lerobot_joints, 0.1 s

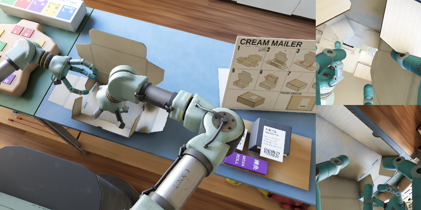R joints 79 29 -95 109 104 -71 0, 434 -7 129, -4 41 -91, -13 90 41, 60, tips 0 -44 146, 30 17 145, -30 17 145. L joints 41 32 -43 72 140 -82 -96, 530 89 117, -1 -94 -35, 61 27 -74, 82, tips 0 49 146, 42 -25 146, -42 -25 146. Torso joints 347. Base. Camera 166 -278 921, 39 11 -92, 29 -96 1
{"right_j1.pos": 78.9, "right_j2.pos": 29.3, "right_j3.pos": -94.9, "right_j4.pos": 108.6, "right_j5.pos": 103.8, "right_j6.pos": -70.8, "right_j7.pos": 0.0, "right_grip.pos": 42, "right_thumb_x.pos": 0.0, "right_thumb_y.pos": -44.1, "right_thumb_z.pos": 146.0, "right_index_x.pos": 30.0, "right_index_y.pos": 17.3, "right_index_z.pos": 144.9, "right_middle_x.pos": -29.9, "right_middle_y.pos": 17.2, "right_middle_z.pos": 145.2, "left_j1.pos": 40.8, "left_j2.pos": 32.5, "left_j3.pos": -43.0, "left_j4.pos": 72.1, "left_j5.pos": 139.6, "left_j6.pos": -82.2, "left_j7.pos": -96.4, "left_grip.pos": 58, "left_thumb_x.pos": 0.0, "left_thumb_y.pos": 49.1, "left_thumb_z.pos": 146.5, "left_index_x.pos": 41.9, "left_index_y.pos": -24.6, "left_index_z.pos": 146.2, "left_middle_x.pos": -42.2, "left_middle_y.pos": -24.6, "left_middle_z.pos": 146.2, "t1.pos": 346.9, "forward.pos": 0.0, "left.pos": 0.0, "turn_left.pos": 0.0}

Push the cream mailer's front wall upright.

{"right_j1.pos": 70.9, "right_j2.pos": 35.5, "right_j3.pos": -91.4, "right_j4.pos": 119.2, "right_j5.pos": 90.4, "right_j6.pos": -60.6, "right_j7.pos": 8.2, "right_grip.pos": 43, "right_thumb_x.pos": 0.0, "right_thumb_y.pos": -45.1, "right_thumb_z.pos": 147.0, "right_index_x.pos": 39.0, "right_index_y.pos": 22.3, "right_index_z.pos": 146.9, "right_middle_x.pos": -38.9, "right_middle_y.pos": 22.3, "right_middle_z.pos": 147.2, "left_j1.pos": 40.6, "left_j2.pos": 31.7, "left_j3.pos": -43.2, "left_j4.pos": 69.7, "left_j5.pos": 140.7, "left_j6.pos": -83.5, "left_j7.pos": -96.9, "left_grip.pos": 64, "left_thumb_x.pos": 0.0, "left_thumb_y.pos": 63.0, "left_thumb_z.pos": 145.7, "left_index_x.pos": 42.2, "left_index_y.pos": -24.7, "left_index_z.pos": 146.2, "left_middle_x.pos": -42.6, "left_middle_y.pos": -24.7, "left_middle_z.pos": 146.2, "t1.pos": 346.5, "forward.pos": 0.0, "left.pos": -0.2, "turn_left.pos": 0.0}
